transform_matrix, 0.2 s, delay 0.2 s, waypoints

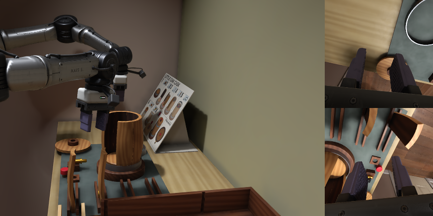R 483 -335 238, -11 -7 -99, -84 -53 13, 40. L 605 121 210, 0 13 -99, 0 -99 -13, 40. Base. Camera 446 -1243 548, 24 93 -27, 97 -23 6
right matrix: 0.532 -0.840 -0.108 0.483 -0.847 -0.526 -0.075 -0.335 0.006 0.131 -0.991 0.238; gripper: 0.040
left matrix: 1.000 0.002 0.001 0.605 0.002 -0.991 0.135 0.121 0.001 -0.135 -0.991 0.210; gripper: 0.040
base: 0.000 0.000 0.000

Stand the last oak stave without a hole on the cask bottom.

right matrix: 0.040 -0.989 -0.142 0.434 -0.999 -0.039 -0.012 -0.385 0.006 0.142 -0.990 0.216
left matrix: 1.000 0.001 -0.001 0.605 0.001 -0.992 0.127 0.122 -0.001 -0.127 -0.992 0.211
